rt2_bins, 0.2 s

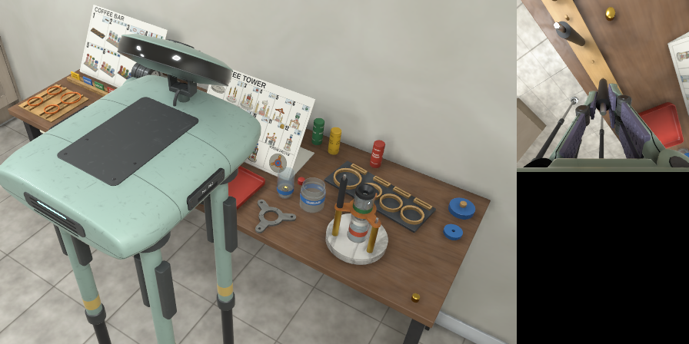R 406 375 139, 0 -1 -100, 87 -50 1, 18. Base. Camera -608 -697 1253, 63 40 -66, 55 -83 2

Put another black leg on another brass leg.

0 129 125 143 128 128 128 229 128 128 128
